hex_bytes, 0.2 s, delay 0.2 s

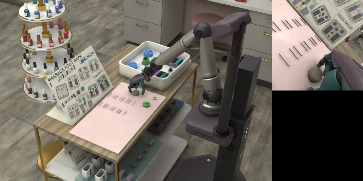R 5 1450 1924, 0 100 0, -98 0 22, 38, tips 15 10 124, 15 83 125, 6 43 74, -10 40 66, -21 39 60. Base. Camera 1474, 0 60 80, 100 0 0

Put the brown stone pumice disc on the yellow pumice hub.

8008058018008008009AC800800800800800800800800800800800800800800800800800800
